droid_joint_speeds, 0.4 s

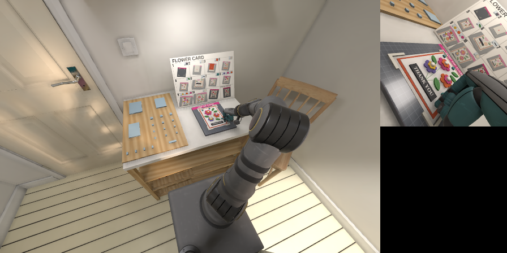R joints 62 17 19 111 47 41 -94, 432 -220 27, 5 2 -100, 96 27 5, 0, tips 18 37 68, 14 41 105, 5 36 62. Torso joints 430. Base. Head -18 50. Camera 13 134 578, 61 -20 -77, -31 -95 0

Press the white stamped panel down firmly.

[0.00, 0.00, 0.00, -0.01, 0.00, 0.00, 0.00, 1.00, 0.000, 0.000, 0.000, 0.000, 0.000, 0.000, 0.000, 0.000, 0.000, 0.001, 0.000, 0.000, 0.000, 0.00, 0.00]
